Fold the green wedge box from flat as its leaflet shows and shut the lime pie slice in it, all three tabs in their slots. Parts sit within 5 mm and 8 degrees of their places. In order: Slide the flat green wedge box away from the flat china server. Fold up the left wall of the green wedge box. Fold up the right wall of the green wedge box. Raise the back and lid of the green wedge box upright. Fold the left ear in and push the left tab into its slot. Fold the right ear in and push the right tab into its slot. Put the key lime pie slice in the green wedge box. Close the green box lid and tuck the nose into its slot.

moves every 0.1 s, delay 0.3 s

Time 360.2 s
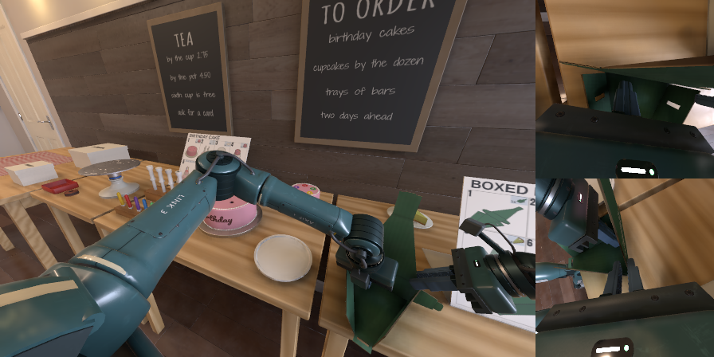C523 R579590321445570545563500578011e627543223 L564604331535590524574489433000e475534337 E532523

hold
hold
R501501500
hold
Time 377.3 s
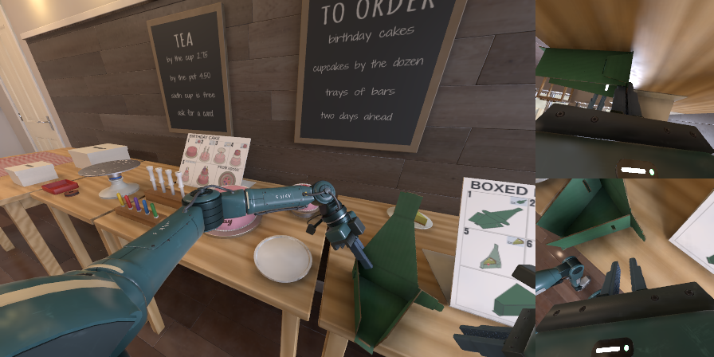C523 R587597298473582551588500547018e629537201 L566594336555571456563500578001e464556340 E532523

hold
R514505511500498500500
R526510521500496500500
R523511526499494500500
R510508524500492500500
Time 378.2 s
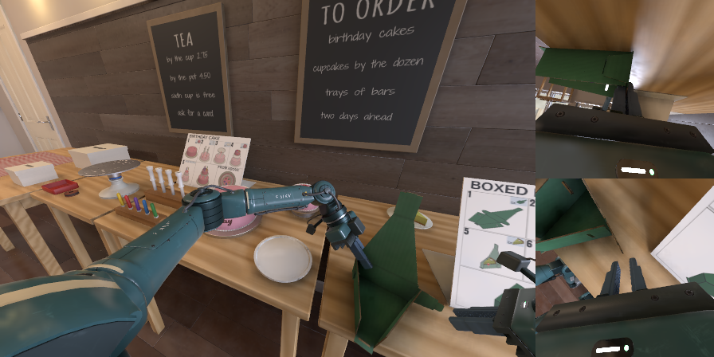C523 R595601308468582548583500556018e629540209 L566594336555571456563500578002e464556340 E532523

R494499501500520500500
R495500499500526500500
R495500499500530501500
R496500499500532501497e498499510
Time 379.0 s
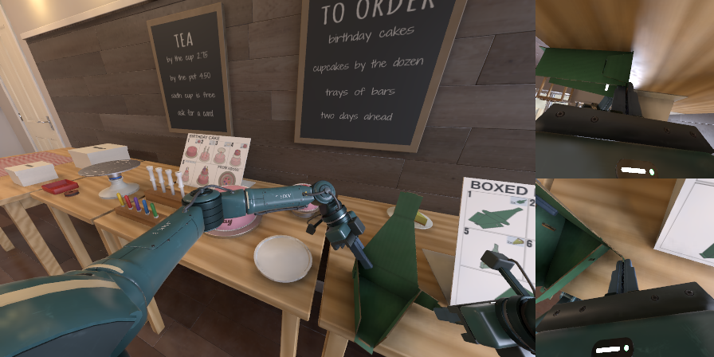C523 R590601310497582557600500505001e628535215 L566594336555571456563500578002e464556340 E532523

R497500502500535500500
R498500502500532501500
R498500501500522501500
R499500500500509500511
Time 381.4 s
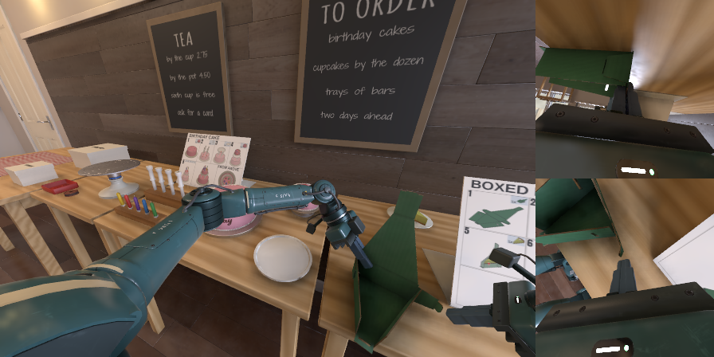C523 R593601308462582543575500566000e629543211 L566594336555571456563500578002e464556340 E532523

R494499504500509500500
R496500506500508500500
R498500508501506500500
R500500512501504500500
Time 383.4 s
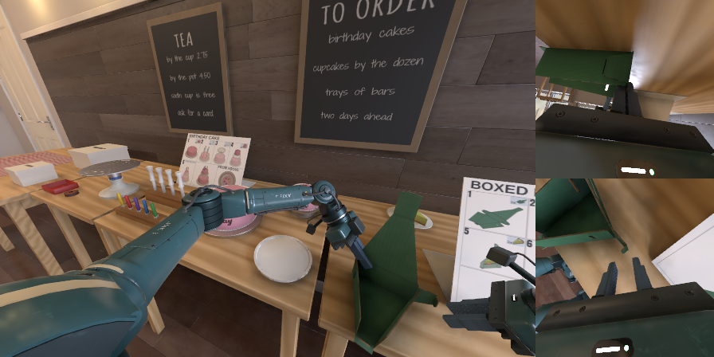C523 R594601310463582544576500564032e629544212 L566594336555571456563500578002e464556340 E532523

hold
hold
hold
hold
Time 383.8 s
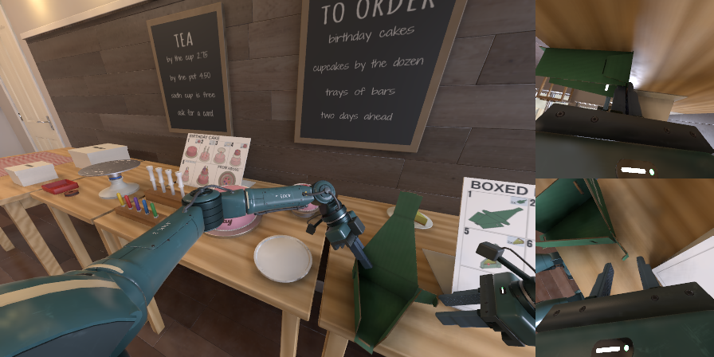C523 R592601312460582542573500568042e628544216 L566594336555571456563500578002e464556340 E532523

R489500501500506500500
R478500502500512500500e499489503
R476499501500519500500e498482504
R483499498500525500500e498482502
R486499496500527501500e498485502
R487500497500524501500
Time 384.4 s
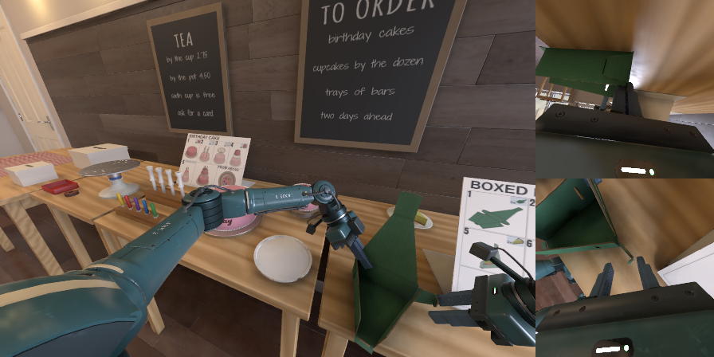C523 R588602313464582545578500562042e628543217 L566594336555571456563500578002e464556340 E532523

R489500499500517501500
R491500499
R494499498500497500494
R497500498500487500500
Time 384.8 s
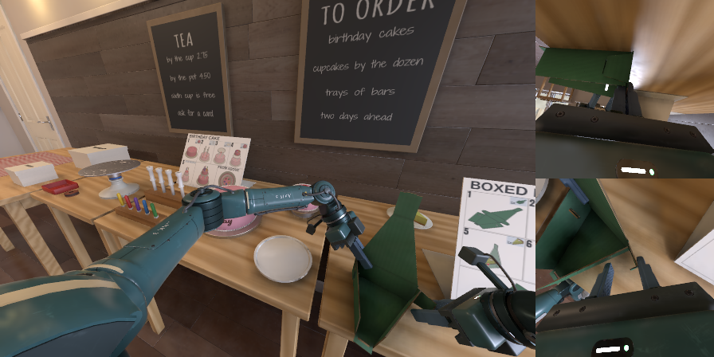C523 R582601311482582554595500531042e627536218 L566594336555571456563500578002e464556340 E532523

R500500499500481500486
R503500499500478500500
R504500500501481500500
R503500500501489500500
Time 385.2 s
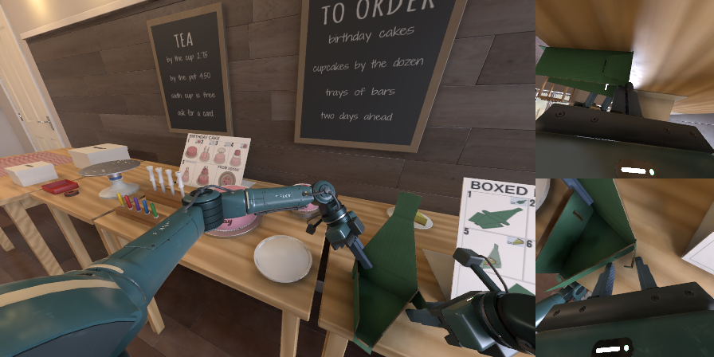C523 R579601311482582554595500532036e627536219 L566594336555571455563500577002e464556340 E532523

hold
hold
hold
hold
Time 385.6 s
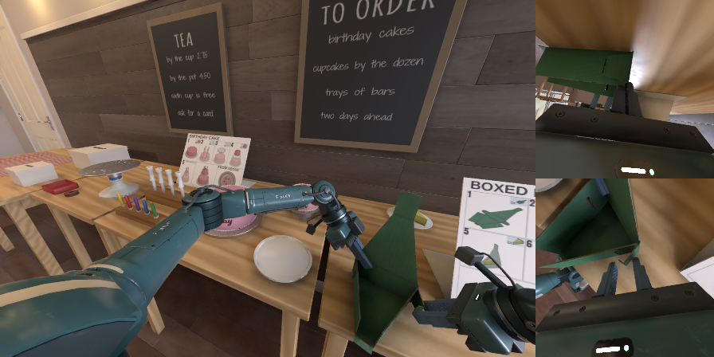C523 R580601310468582548584500554027e628538217 L566594336555571456563500578002e464556340 E532523

R500500502499498500491
R499500503
R498500504500503500500
R497500503500510500500
R497499502500512500500e498491504
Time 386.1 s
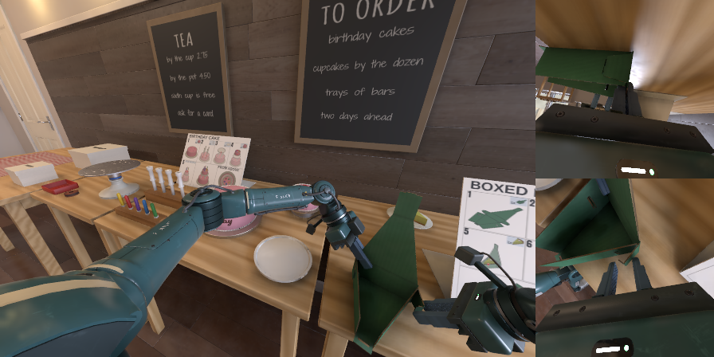C523 R581601311468582548583500556023e628539218 L566594336555571456563500578002e464556340 E532523

R498499502500510500500
R499500503500507500500
R499501503500504500500
R499500502500501500500
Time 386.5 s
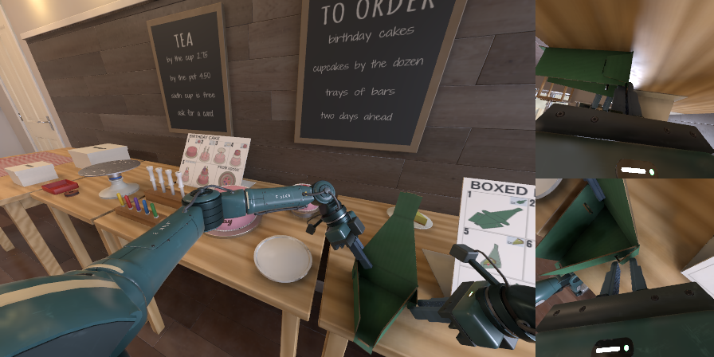C523 R580601312473582550588500547018e627537219 L566594336555571456563500578002e464556340 E532523

R499500500500498500500
R499500500500494500500
R499500501500491500500
R500500502500489500500
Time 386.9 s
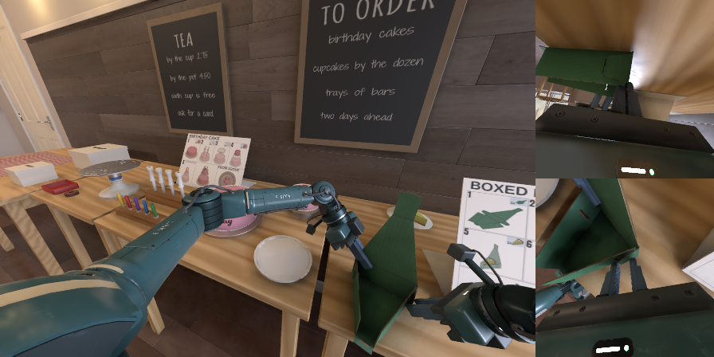C523 R579601313477582552591500541018e627536221 L566595336555571456563500578002e464556340 E532523

R500500502500488500500
R500500501501492500500
R499500501
R499500501500499500500
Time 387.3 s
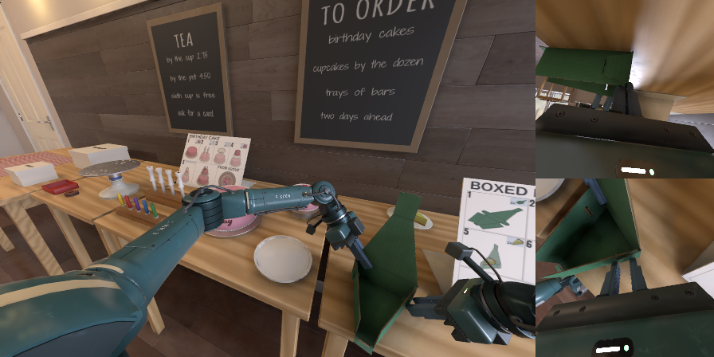C523 R579601313471582549586500551018e627537221 L566595336555571456563500578002e464556340 E532523

hold
hold
hold
R501497498 L502500498499501500512
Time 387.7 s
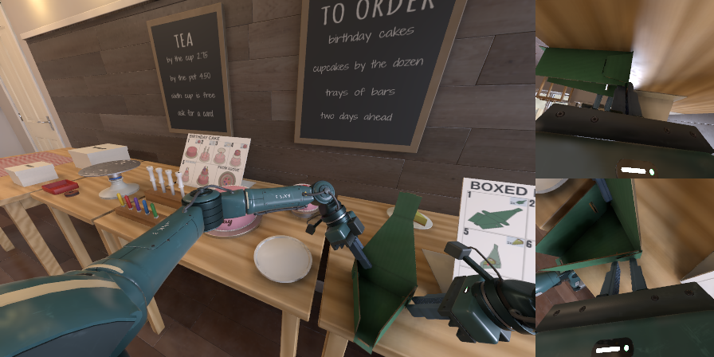C523 R579601313467582547582500557018e627538221 L566595336555571456563500578002e464556340 E532523

R503493496 L502499498
R508486490497502498500e500489492 L496492503
R513480483493504495500e499481489 L488484510
R518471478490504492500e498476487 L482477516
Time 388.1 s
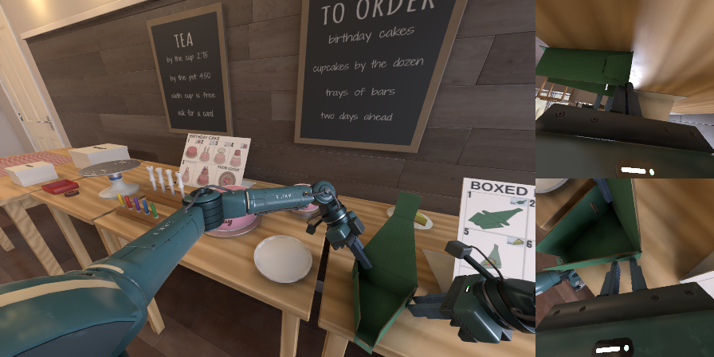C523 R579600313467582547582500558018e627538221 L566594336554571455563500577006e464556340 E532523

R520466476489503490500 L479475518502499502500
R514465483493499486500 L469473520506497509500
R506469492498494484500 L459472519510496518500
R501480498500494489500 L451472517514494524500
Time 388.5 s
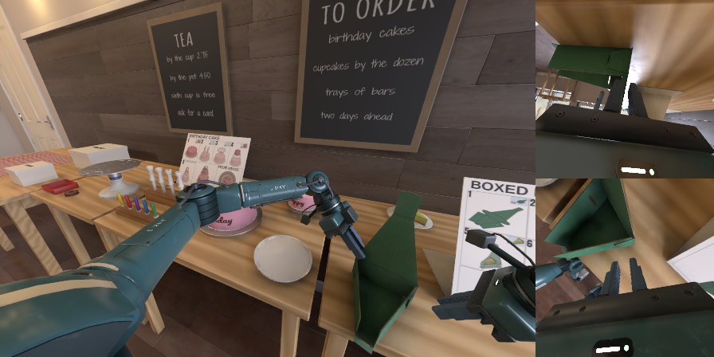C523 R585591306476589539584499554018e627531216 L561587340554571455563500577014e461554340 E532523

L448475514517493527500
L444478510518492527500e484459494
L443480508518492526500
L448482506516493522500
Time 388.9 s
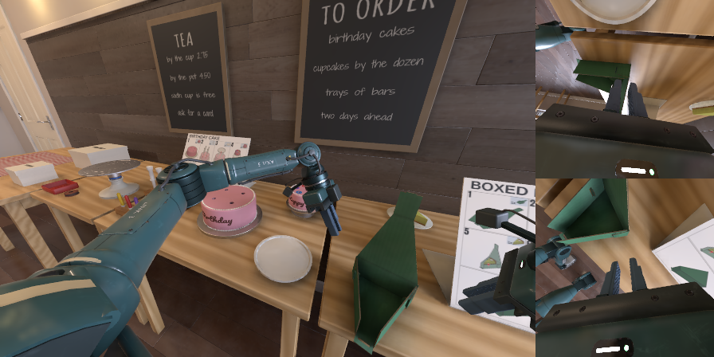C523 R588580302490593535580487559018e625523214 L544576347536589471557503582014e454541341 E532523

L458486505512494518500
L476493503507496511500
L491498501
hold
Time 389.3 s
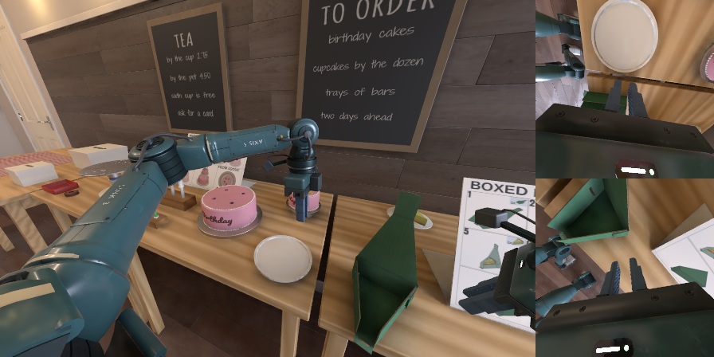C523 R588580302490593535580487559018e625523215 L522568350506600496547500588014e447527338 E532523

hold
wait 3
R499499500
hold
hold
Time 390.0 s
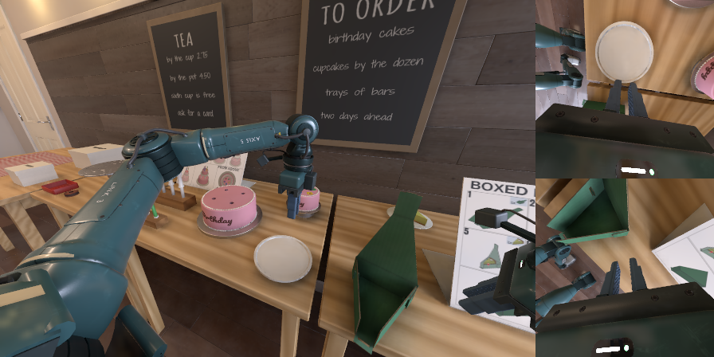C523 R588580302490593535580487559018e625523215 L518567351500600500545500589014e445525337 E532523

hold
R500499500 L500498500
R500494500e499492500 L500494500e500493500
R500487500e499485500 L500487500e500486500
R500480500e500480500 L500481500e500480500
R500476500e500478500 L500476500e500477500
